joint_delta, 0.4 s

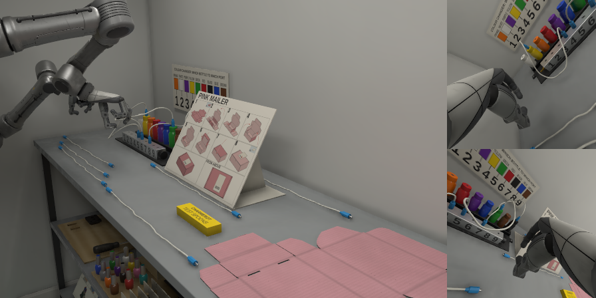R joints 98 33 -101 118 -133 98 -55, 544 -83 1004, 23 -20 -95, 93 -25 27, 10, tips 17 32 122, 18 70 123, 7 46 80, -11 44 71. L joints 10 22 -15 134 -8 -101 14, 529 324 983, 12 32 -94, -99 0 -12, 10, tips 17 -32 122, 18 -69 124, 7 -47 80, -11 -43 71. Torso joints 791. Base. Camera -3 -1570 1361, 53 80 -28, 83 -55 -1

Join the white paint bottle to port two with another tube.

R489408460417548495374499t500500500i499501500m500500500r500500500 L431559508471470556468501t501499500i500500500m500500500r500500499 B500500500
